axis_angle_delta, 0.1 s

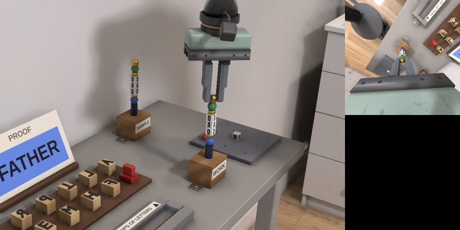R 468 166 178, 0 0 -100, 73 68 0, 14. Camera 11 1036 572, 48 -77 -41, -84 -55 5

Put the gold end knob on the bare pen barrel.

position: 0.0 0.1 -0.2; rotation: 0.00 0.00 -1.00 28.5; gripper: 0.9
